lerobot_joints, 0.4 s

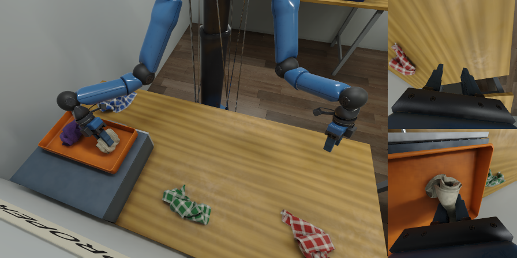R joints 58 30 77 31 -109 -22, 443 -596 167, 39 31 -87, 34 83 45, 18. L joints 11 25 91 0 -98 15, 629 325 173, 31 6 -95, -43 90 -8, 44. Torso joints 728. Base. Camera 900 -262 885, -54 5 -84, 16 99 -4
{"right_j1.pos": 58.4, "right_j2.pos": 30.5, "right_j3.pos": 77.5, "right_j4.pos": 31.5, "right_j5.pos": -109.3, "right_j6.pos": -22.5, "right_grip.pos": 20, "left_j1.pos": 11.3, "left_j2.pos": 25.3, "left_j3.pos": 90.6, "left_j4.pos": 0.0, "left_j5.pos": -97.7, "left_j6.pos": 15.2, "left_grip.pos": 47, "t1.pos": 727.8, "forward.pos": 0.0, "left.pos": 0.0, "turn_left.pos": 0.0}

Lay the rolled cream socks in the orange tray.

{"right_j1.pos": 58.6, "right_j2.pos": 30.9, "right_j3.pos": 76.1, "right_j4.pos": 31.7, "right_j5.pos": -109.1, "right_j6.pos": -23.0, "right_grip.pos": 14, "left_j1.pos": 11.2, "left_j2.pos": 25.3, "left_j3.pos": 90.5, "left_j4.pos": 0.0, "left_j5.pos": -97.7, "left_j6.pos": 15.2, "left_grip.pos": 47, "t1.pos": 727.7, "forward.pos": 0.0, "left.pos": -0.1, "turn_left.pos": 0.0}
